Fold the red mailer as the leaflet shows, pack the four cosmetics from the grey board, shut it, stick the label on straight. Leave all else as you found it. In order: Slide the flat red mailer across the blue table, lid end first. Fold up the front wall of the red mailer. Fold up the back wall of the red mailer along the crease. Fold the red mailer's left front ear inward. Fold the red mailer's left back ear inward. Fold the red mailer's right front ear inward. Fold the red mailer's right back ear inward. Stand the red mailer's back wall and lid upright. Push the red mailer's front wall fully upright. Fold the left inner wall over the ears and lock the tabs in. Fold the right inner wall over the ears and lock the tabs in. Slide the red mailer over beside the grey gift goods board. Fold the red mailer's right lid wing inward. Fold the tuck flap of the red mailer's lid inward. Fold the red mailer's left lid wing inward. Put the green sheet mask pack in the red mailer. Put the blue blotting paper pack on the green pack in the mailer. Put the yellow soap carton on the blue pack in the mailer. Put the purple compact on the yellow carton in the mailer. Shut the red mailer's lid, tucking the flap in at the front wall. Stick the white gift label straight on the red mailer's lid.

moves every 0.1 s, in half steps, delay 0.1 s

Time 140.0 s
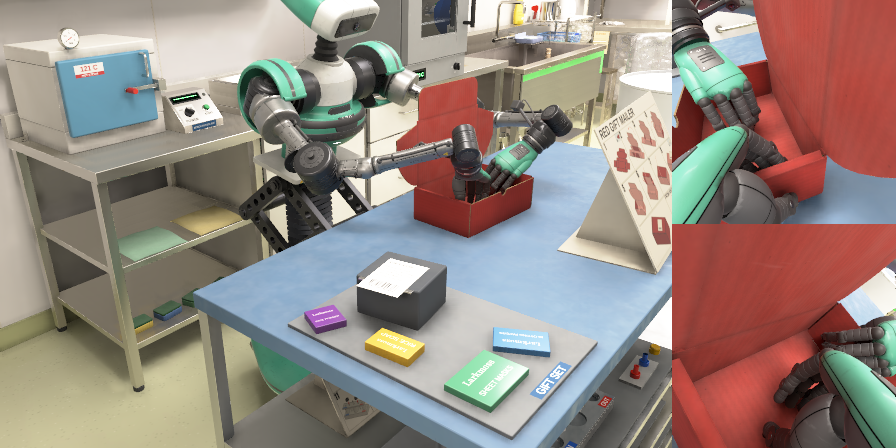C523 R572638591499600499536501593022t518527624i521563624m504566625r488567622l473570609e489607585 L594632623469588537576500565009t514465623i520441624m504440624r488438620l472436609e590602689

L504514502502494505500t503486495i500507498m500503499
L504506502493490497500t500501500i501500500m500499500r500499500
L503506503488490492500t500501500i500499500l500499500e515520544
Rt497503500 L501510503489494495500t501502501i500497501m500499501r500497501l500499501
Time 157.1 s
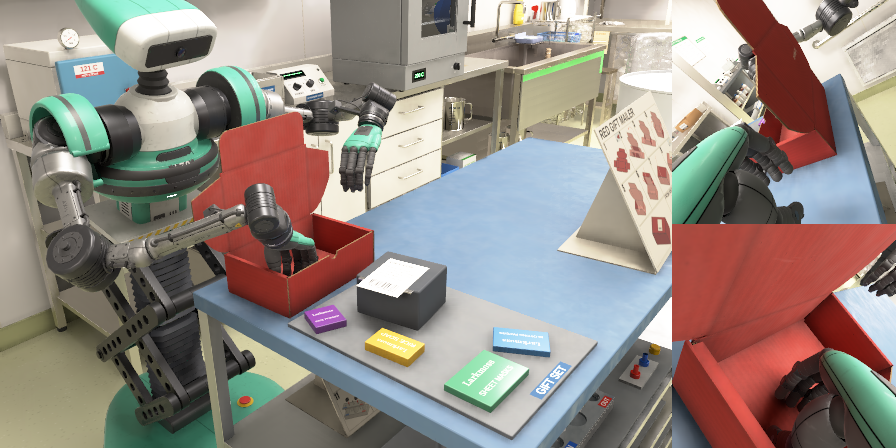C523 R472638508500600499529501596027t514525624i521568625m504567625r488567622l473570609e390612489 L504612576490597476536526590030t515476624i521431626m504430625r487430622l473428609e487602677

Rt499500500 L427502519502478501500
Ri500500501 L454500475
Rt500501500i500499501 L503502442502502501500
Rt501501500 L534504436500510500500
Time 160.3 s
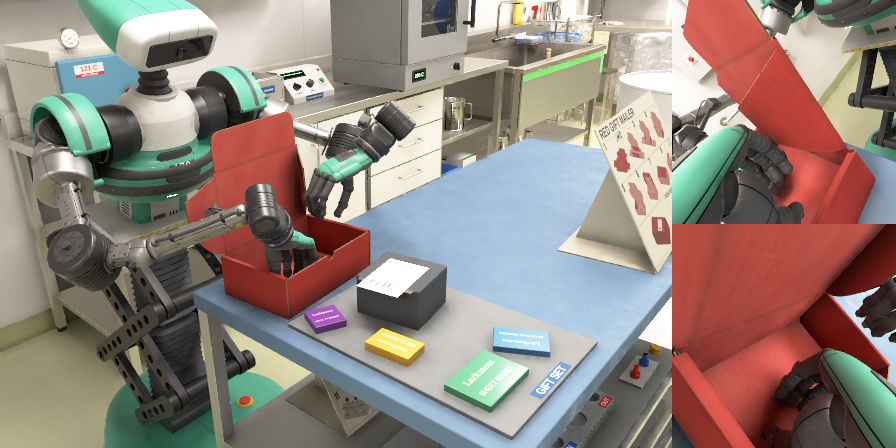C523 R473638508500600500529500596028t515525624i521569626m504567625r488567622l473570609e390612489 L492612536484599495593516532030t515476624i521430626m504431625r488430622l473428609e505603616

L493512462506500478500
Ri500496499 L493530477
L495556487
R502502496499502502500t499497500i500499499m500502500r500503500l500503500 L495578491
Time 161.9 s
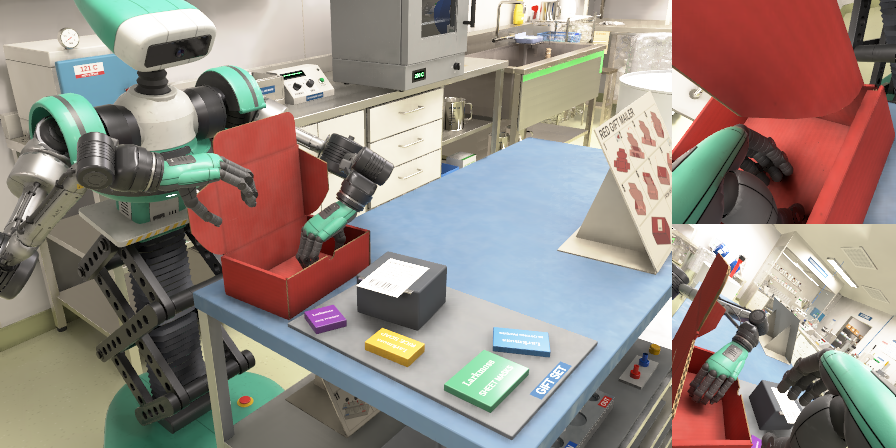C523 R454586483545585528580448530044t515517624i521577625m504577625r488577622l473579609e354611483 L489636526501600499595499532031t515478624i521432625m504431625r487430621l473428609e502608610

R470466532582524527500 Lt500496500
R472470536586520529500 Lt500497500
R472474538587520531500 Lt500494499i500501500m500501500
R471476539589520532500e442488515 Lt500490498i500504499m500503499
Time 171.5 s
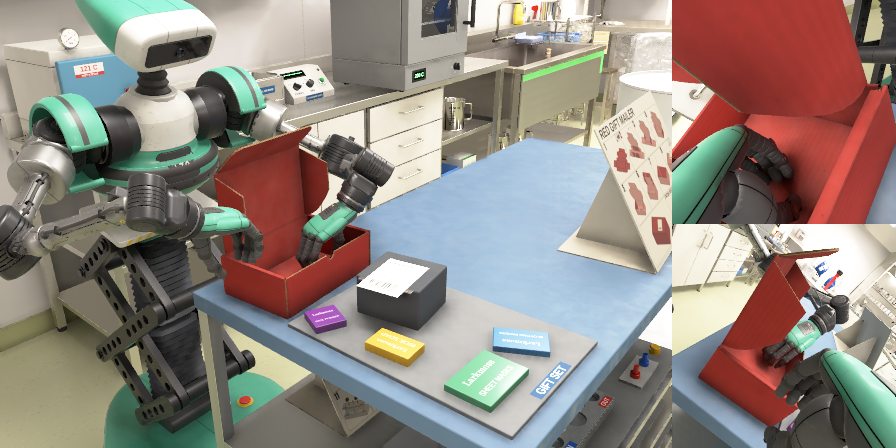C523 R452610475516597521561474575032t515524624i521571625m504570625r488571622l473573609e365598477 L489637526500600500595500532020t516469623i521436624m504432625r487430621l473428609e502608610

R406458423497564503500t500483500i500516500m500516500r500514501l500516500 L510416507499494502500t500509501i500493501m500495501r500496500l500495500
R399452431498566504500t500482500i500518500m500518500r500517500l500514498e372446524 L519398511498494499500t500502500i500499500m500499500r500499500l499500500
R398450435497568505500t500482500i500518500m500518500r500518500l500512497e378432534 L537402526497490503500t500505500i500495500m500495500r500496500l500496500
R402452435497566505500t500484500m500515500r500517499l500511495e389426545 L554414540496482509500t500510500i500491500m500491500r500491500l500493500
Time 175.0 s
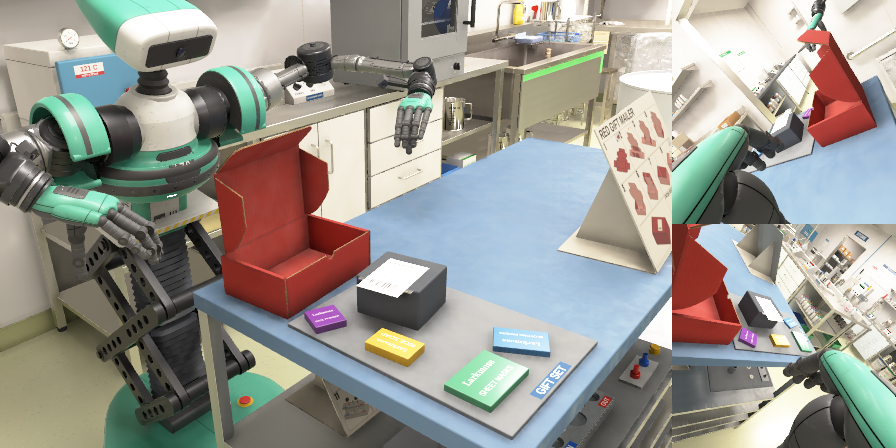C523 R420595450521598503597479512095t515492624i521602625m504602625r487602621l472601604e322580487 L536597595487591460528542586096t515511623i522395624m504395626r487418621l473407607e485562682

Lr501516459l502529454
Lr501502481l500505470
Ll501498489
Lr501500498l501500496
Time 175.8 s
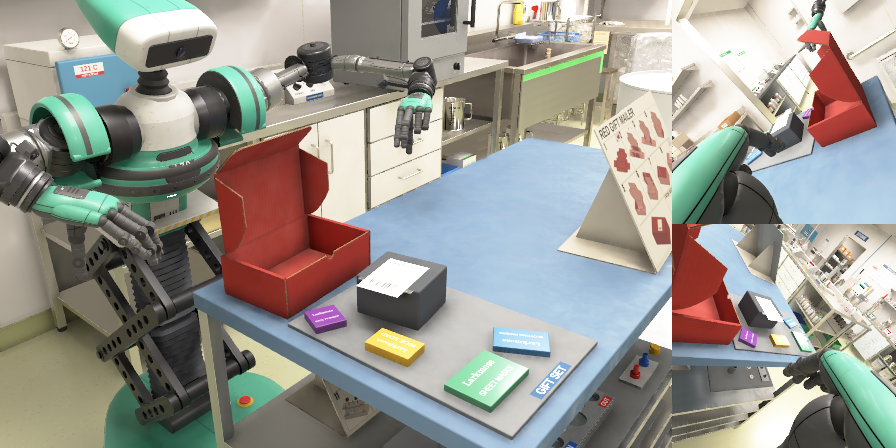C523 R420595450521598503597479512096t515491624i521602625m504602625r487598622l472599605e322580487 L536597595487591460528542586096t515512623i523396625m506394626r490460566l478461560e485562682

Rr503461450l506447457
Rm501502500r502486464l504472454
Rl501495471
hold
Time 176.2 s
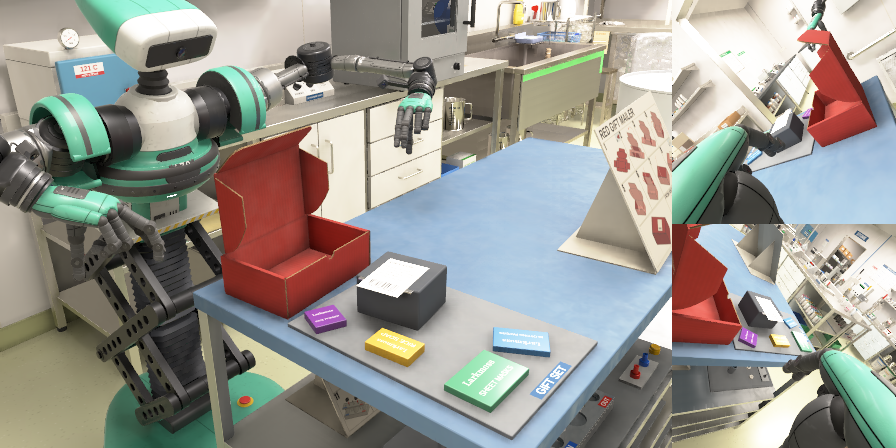C523 R420595450521598503597479512096t515488623i524606624m506606625r490540573l479537571e322580487 L536597595487591460528542586096t515512623i523396625m506394626r490460566l478461560e485562682

Rr500500498
Rr500500498l500500498 B500497503
Rr500500498 B499491507
Rr500500498 B498484513
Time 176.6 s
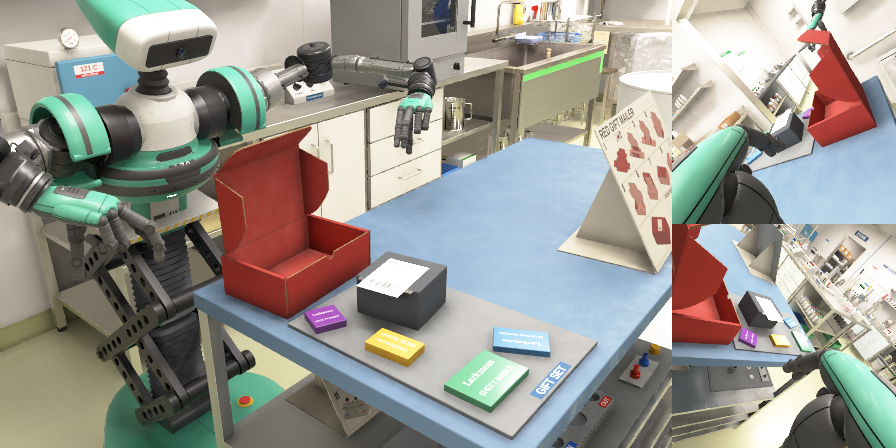C523 R420595450521598503597479513096t515487623i524606624m506606625r490540569l479538562e322580486 L536597595487591460528542586096t515512623i523396625m506394626r490460566l478461560e485562682

Rr500500498l500501499 B498478518
B497473524
Rl500501499 B497467528
B497462533
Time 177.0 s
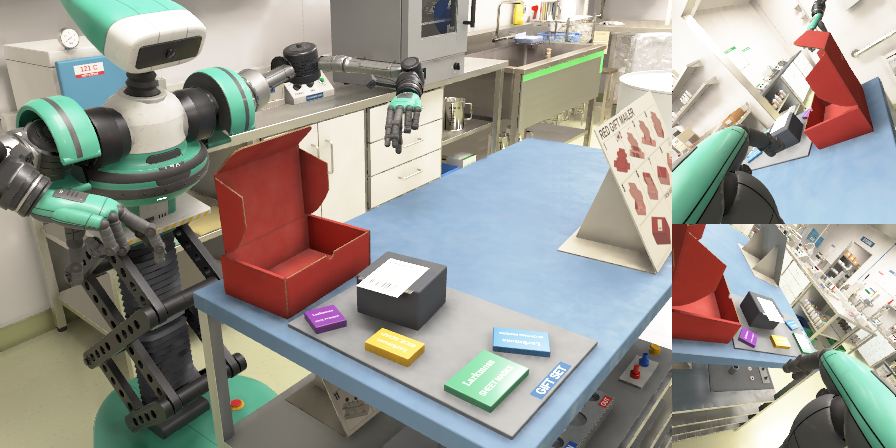C523 R421595446520598504596479518096t515487623i524606624m506606625r490540567l479539560e321580477 L529597597489591459523542588096t515512623i523396625m506394626r490460566l478461560e474562681

B496457537
B496452541
B496448544
B496445547
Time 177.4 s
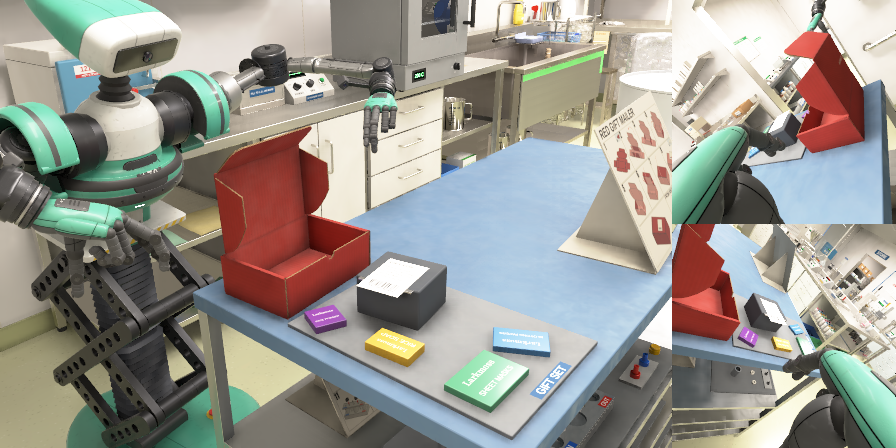C523 R424595438520598506594479528096t515487623i524606624m506606625r490540566l479539560e321580458 L516597600493591458514542590096t515512623i523396625m506394626r490460566l478461560e451562677

B496443549
B496441550
B496440551
B495439552
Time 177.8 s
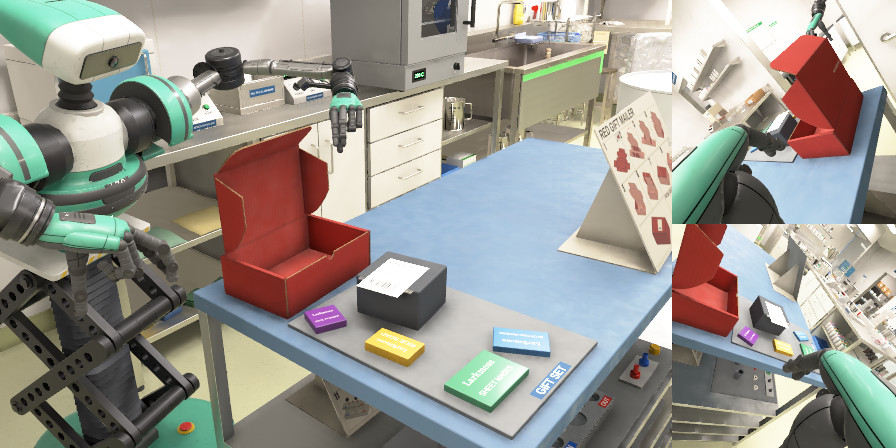C523 R430595427519598509589479541096t515487623i524606624m506606625r490540566l479539560e325580432 L497597601500591458500542591096t515512623i523396625m506394626r490460566l478461560e422562668

B495439552
B496440552
B496442550
B496444548
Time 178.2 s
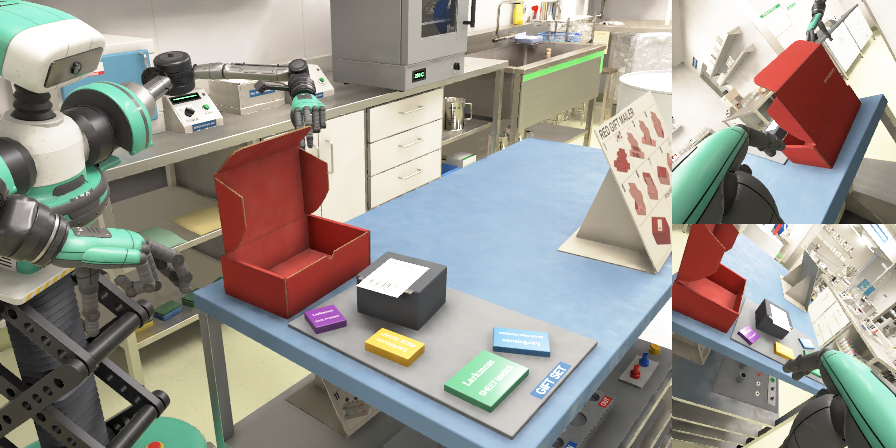C523 R437595417517598512581479555096t515487623i524606624m506606625r490540566l479539560e333580406 L476597599506591458486542590096t515512623i523396625m506394626r490460566l478461560e392562654

B496446546
B496449543
B496454540
B496458536
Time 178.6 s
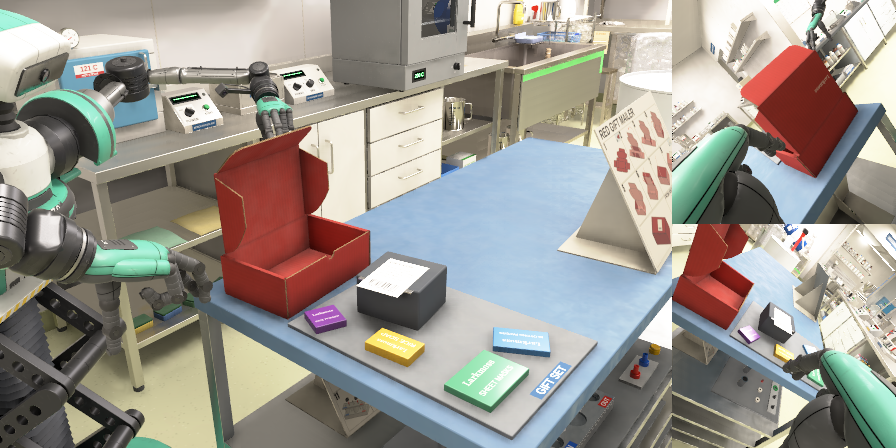C523 R445595410515598514573479565096t515487623i524606624m506606625r490540566l479539560e344580384 L458597595512591460474542587096t515512623i523396625m506394626r490460566l478461560e367562638

B497463532
B497469527
B498475522
B498480517
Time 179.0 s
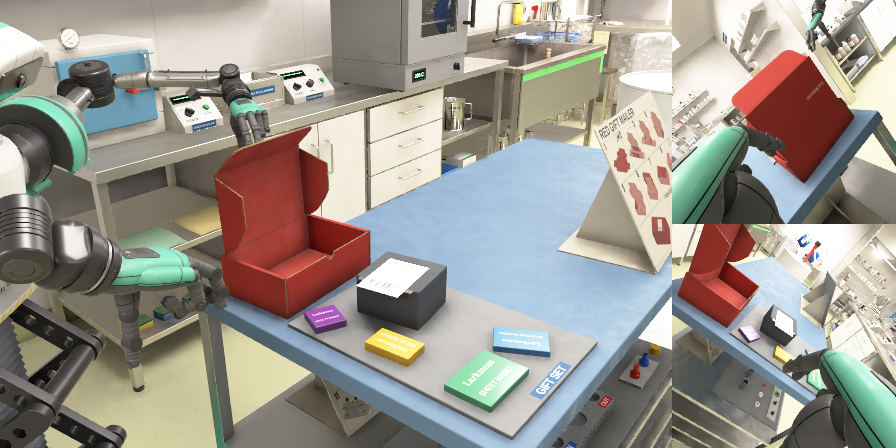C523 R451595405514598515567479572096t515487623i524606624m506606625r490540566l479539560e353580370 L448597591516591461466542584096t515512623i523396625m506394626r490460566l478461560e351562624

B498486512
B499493506
B500496503
B502492508
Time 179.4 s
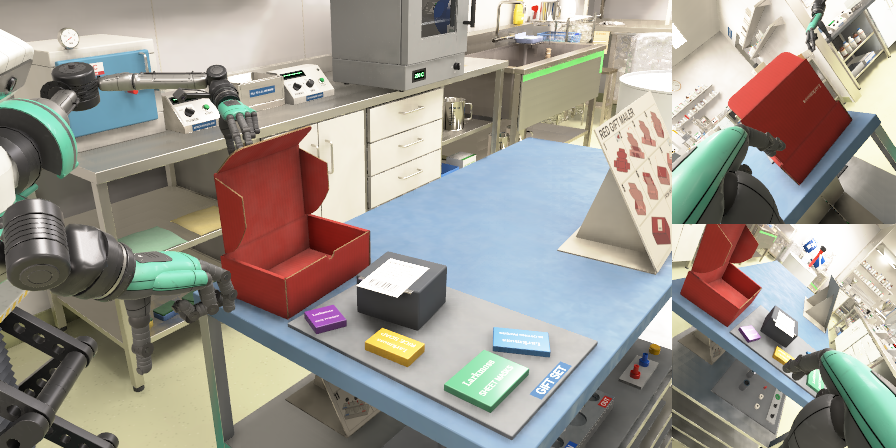C523 R454595403513598516563479575096t515487623i524606624m506606625r490540566l479539560e357580364 L442597589517591462462542583096t515512623i523396625m506394626r490460566l478461560e346562619

B505484517
B508475526
B510466534
L503498495500500500500 B512458542
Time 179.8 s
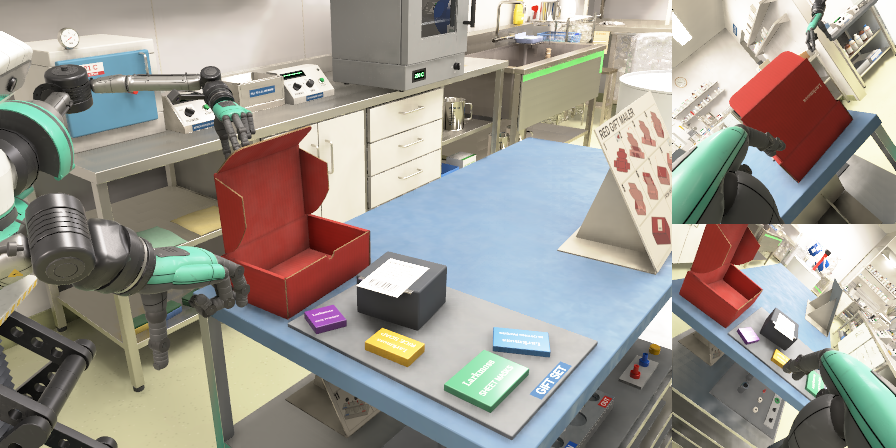C523 R460595404513598516560479578096t515487623i524606624m506606625r490540566l479539560e365580360 L439597589519591462459542581096t515512623i523396625m506394626r490460566l478461560e342562613

B515452550
B517447556
B519442561
B520439564
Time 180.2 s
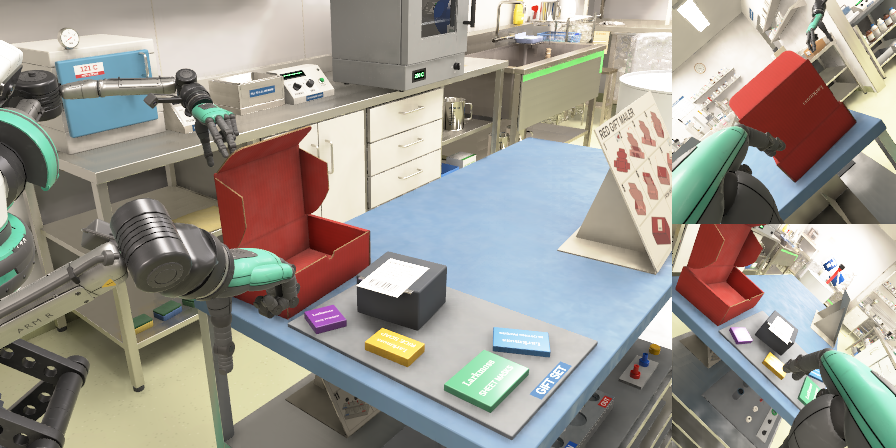C523 R475595403511598518550479584096t515487623i524606624m506606625r490540566l479539560e390580346 L432597584524591465449542575096t515512623i523396625m506394626r490460566l478461560e331562594

L502498496 B522436567
B522434569
B523433571
B522434570
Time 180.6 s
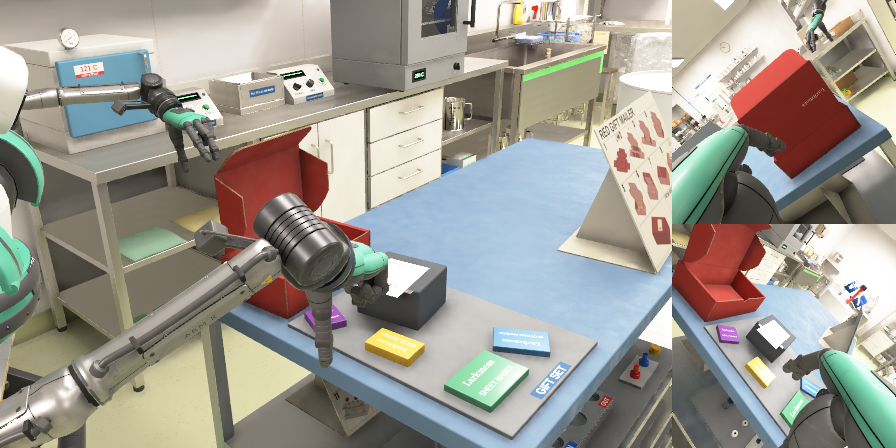C523 R502595407506598520530479593096t515487623i524606624m506606625r490540566l479539560e428580334 L421597574531591471434542562096t515512623i523396625m506394626r490460566l478461560e320562565

B521436567
B520439564
B519443560
B517448555
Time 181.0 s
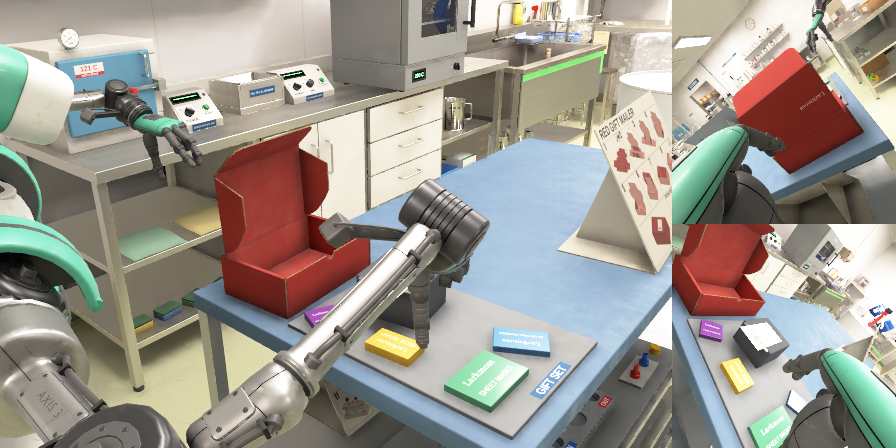C523 R526595416502598521510479597096t515487623i524606624m506606625r490540566l479539560e468580329 L412597563536591478423542547096t515512623i523396625m506394626r490460566l478461560e316562534

B515454548
B512461541
B509468533
B507476525
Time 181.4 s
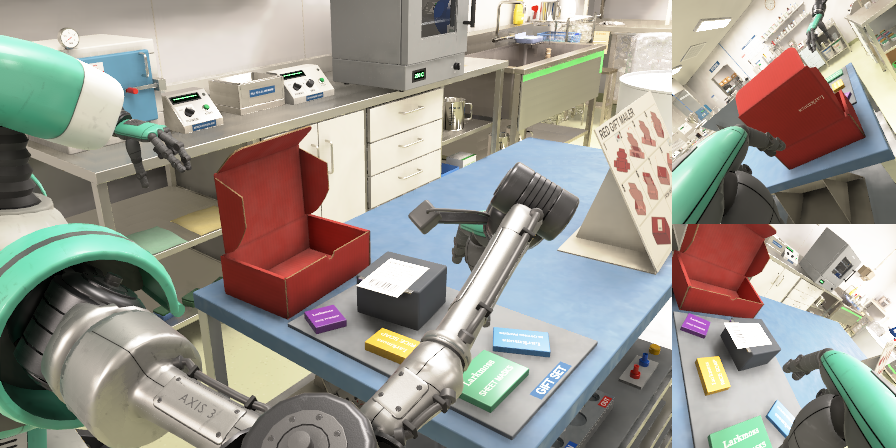C523 R541595425499598521497479598096t515487623i524606624m506606625r490540566l479539560e497580332 L409597555539591483417542536096t515512623i523396625m506394626r490460566l478461560e317562511

B504485516
B502494507
hold
hold
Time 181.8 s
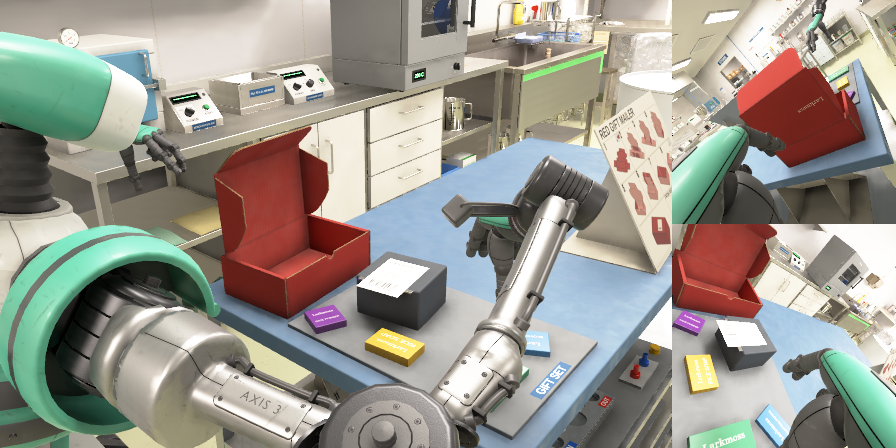C523 R548595430498598521491479597096t515487623i524606624m506606625r490540566l479539560e508580334 L407597551539591486415542531096t515512623i523396625m506394626r490460566l478461560e318562503

hold
hold
hold
hold
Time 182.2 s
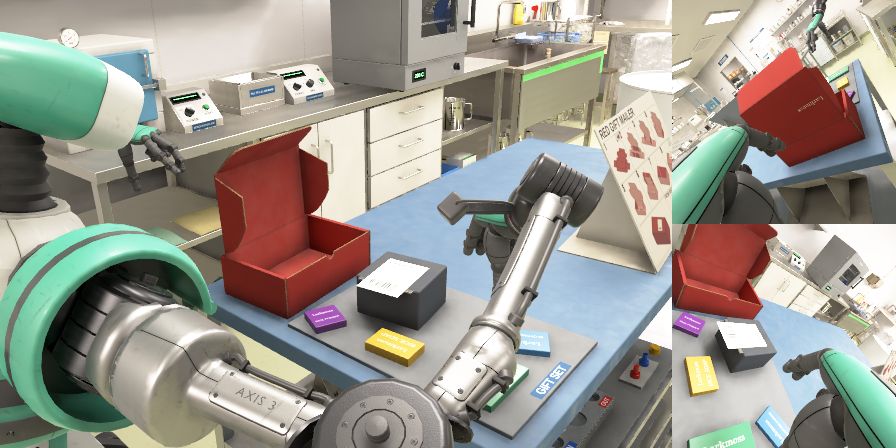C523 R547595431498598521491479597096t515487623i524606624m506606625r490540566l479539560e508580334 L406597552540591485415542531096t515512623i523396625m506394626r490460566l478461560e318562504

hold
hold
hold
hold
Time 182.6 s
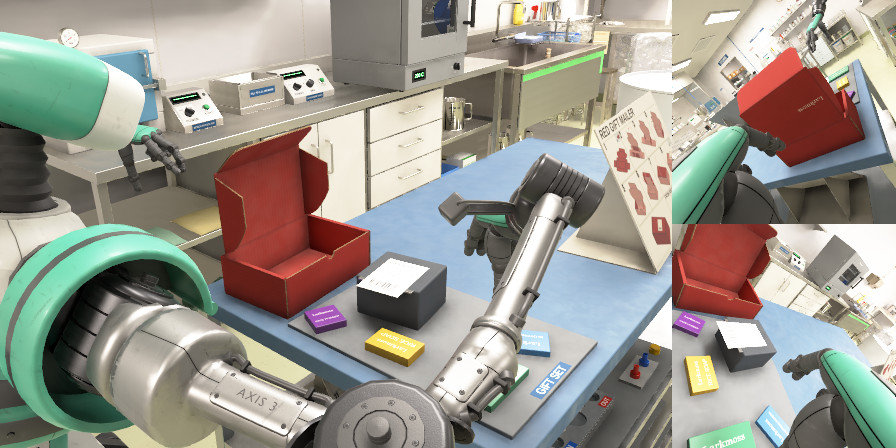C523 R548595430498598521491479597096t515487623i524606624m506606625r490540566l479539560e508580334 L406597552540591485415542531096t515512623i523396625m506394626r490460566l478461560e318562503

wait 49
R504524506489460495500t500501500i500496501m500499500
R509550513478418490500t500505501i500495501m500495500
R513564519475402488500
R509558518475406488500t500505502i500497501m500499500
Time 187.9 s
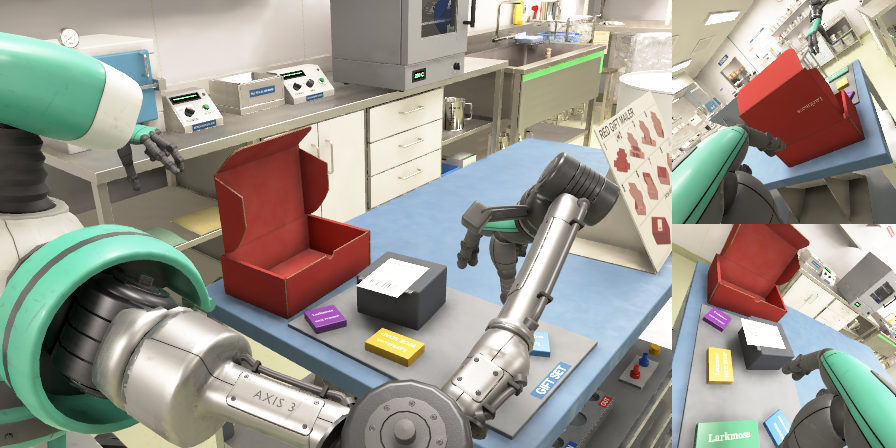C523 R548598431497599515471484595096t515487623i524604625m506606625r490540566l479539560e514588345 L406597551540591486415542531096t515512623i523396625m506394626r490460566l478461560e318562503

R502534510484440492500t500510503i499495501m500497500r500501498l500500498
R497510503493476497500t500501500i499500500m500499500r500501500l501500500
Ri500501500
Rr500500501l500500501
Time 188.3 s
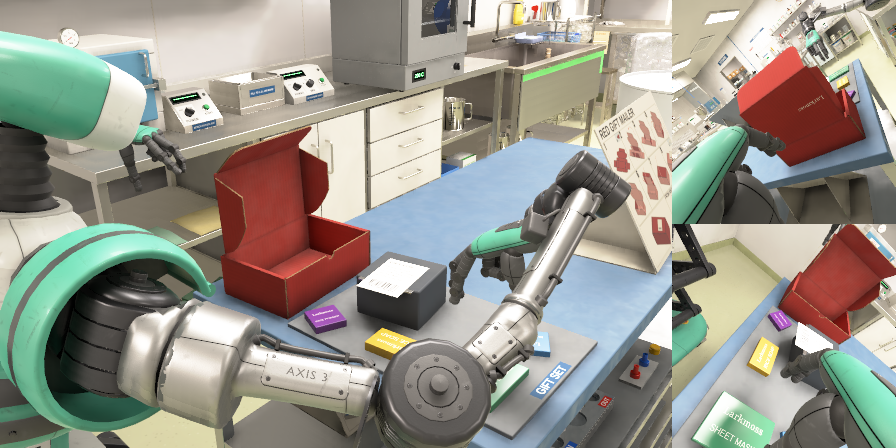C523 R550608433499600500426499567087t515497626i523598626m506601625r490541565l479539559e519591364 L406597552540591485415542531096t515512623i523396625m506394626r490460566l478461560e318562504

hold
Rt500499500
R501500503
hold
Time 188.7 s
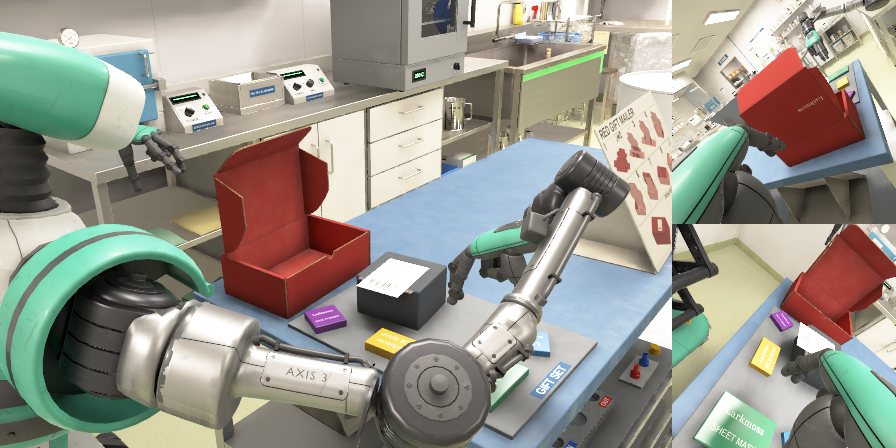C523 R550608433500600500426500567093t515493624i524601626m506601625r490541566l478539560e519591364 L406597552540591485415542531096t515512623i523396625m506394626r490460566l478461560e318562503

hold
hold
R500542500e496508485
R500584500e491520476
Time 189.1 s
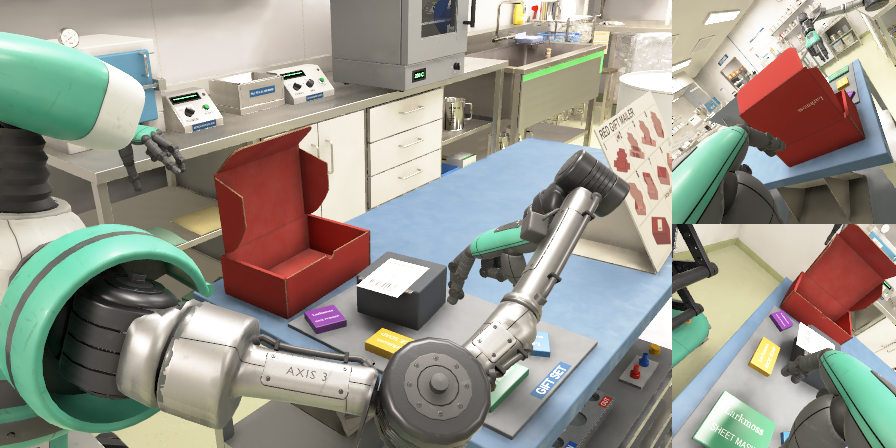C523 R550609433500600500426500567093t515493624i524601626m506601625r490541566l478539560e519591364 L406597552540591485415542531096t515512623i523396625m506394626r490460566l478461560e318562503

R501604498
R503600499
R500582500501500498500
R500558500
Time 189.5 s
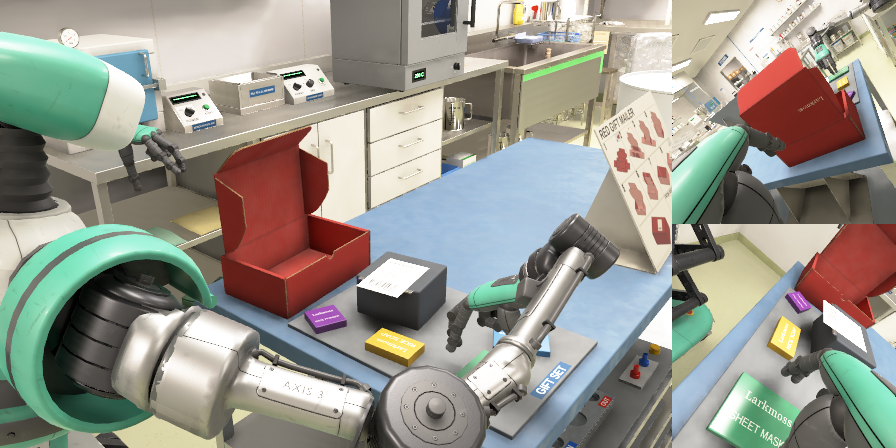C523 R550630433499600499426500567093t515493624i524601626m506601625r490541566l478539560e517596360 L406597552540591485415542531096t515512623i523396625m506394626r490460566l478461560e318562503

R500528500
hold
R500500500
hold
hold
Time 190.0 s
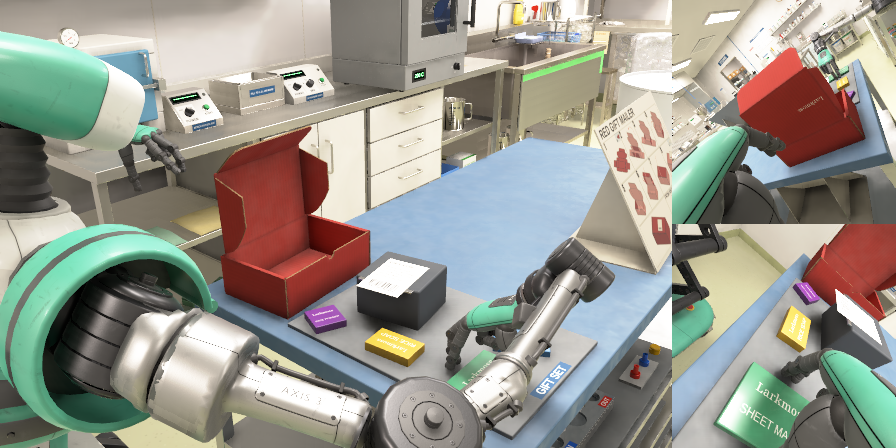C523 R550636433500600500426500567093t515493624i524601626m506601625r490541566l478539560e516599359 L406597552540591485415542531096t515512623i523396625m506394626r490460566l478461560e318562503

hold
R498496499
hold
hold
hold
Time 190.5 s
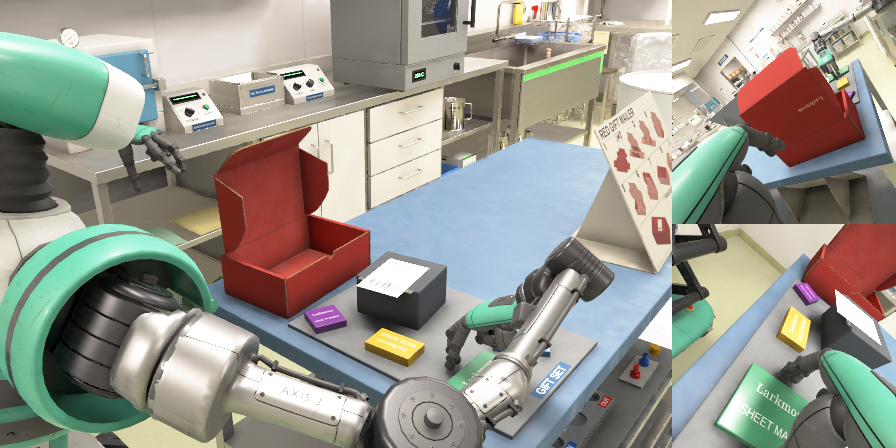C523 R550636433500600500426500567093t515493624i524601626m506601625r490541566l478539560e516599359 L406597552540591485415542531096t515512623i523396625m506394626r490460566l478461560e318562503

hold
R500500500
R500502500
hold
R499502497
R499502497
R500502500
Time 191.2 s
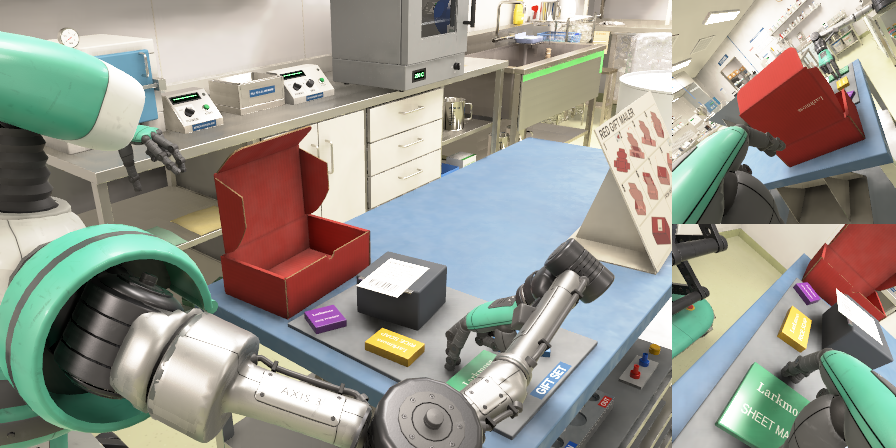C523 R550636433500600500426500567093t515493624i524601626m506601625r490541566l478539560e516599359 L406597552540591485415542531096t515512623i523396625m506394626r490460566l478461560e318562503

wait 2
R501498498
Rt500503500i500499499m500497500
Rt500509500i500493499m500492500
Rt500512500i500490499m500488500
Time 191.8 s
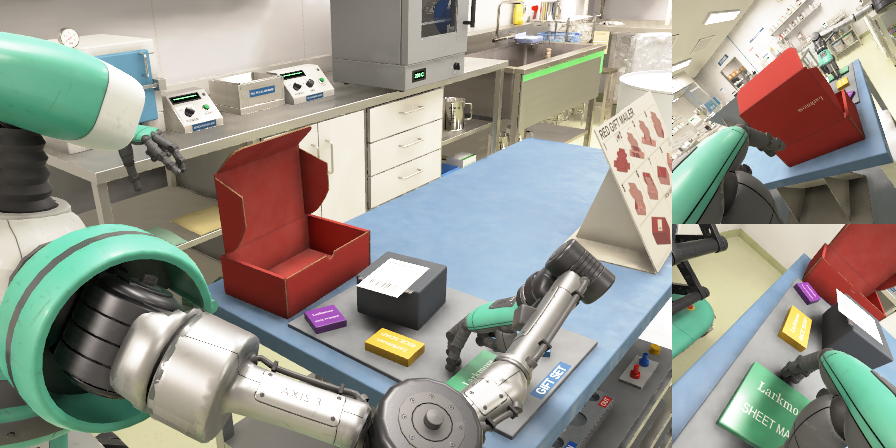C523 R550636433500600500426500567090t515495624i524599626m506599625r490541566l478539560e516599359 L406597552540591485415542531096t515512623i523396625m506394626r490460566l478461560e318562503

Rt500512500i500489500m500488500
Rt500511500i500488500m500488500
Rt500503501i500499501m500501500r500500499
Rt500508501i500499501m500499500r500500497l501500497
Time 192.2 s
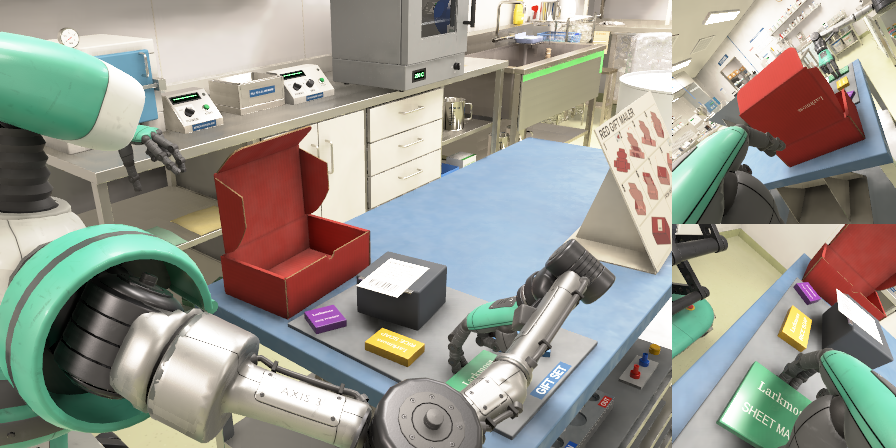C523 R550636433500600500426500567071t515503624i524589625m506589626r490541566l478539560e516599359 L406597552540591485415542531096t515512623i523396625m506394626r490460566l478461560e318562503

Rt501514501i499498501m500498500
R500498500t501512500i499495500m500496499r500500497
R500488500t501511500i499493500m500494499r500500497l501500497
R500474500
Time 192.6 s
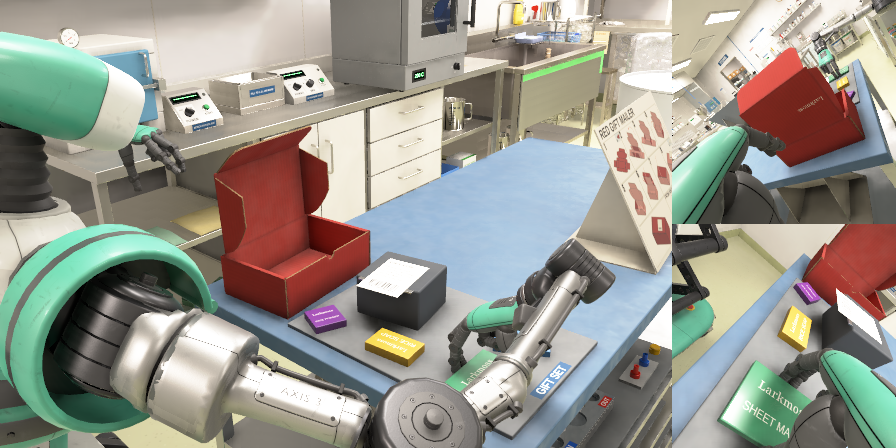C523 R550636433500600500426500567070t515505625i523591626m506591625r490540563l479539557e516599359 L406597552540591485415542531096t515512623i523396625m506394626r490460566l478461560e318562503

R500454500r500500497
R498444499t500511500i500494500r500500497l500500498
R498462499
R500486500r499501497l500500498
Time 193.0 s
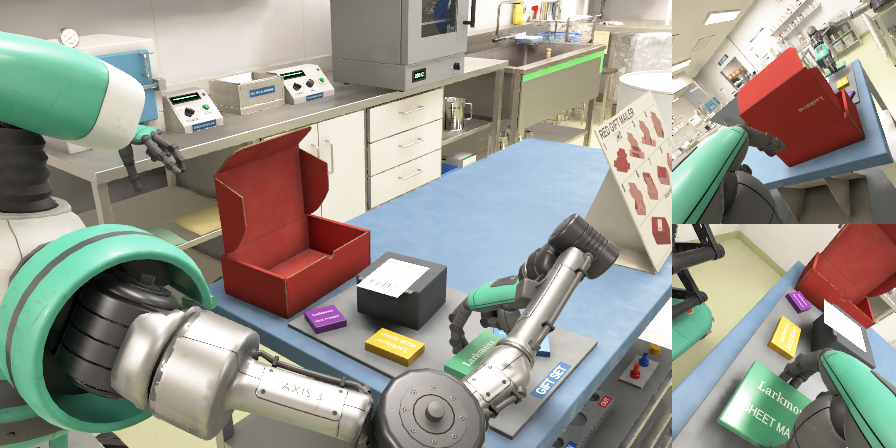C523 R550628433500600500426500567070t515505625i523590626m506590625r491540560l479539554e517597360 L406597552540591485415542531096t515512623i523396625m506394626r490460566l478461560e318562503

R500498500
hold
Rr500501498l500501499
R500486500
R499444502
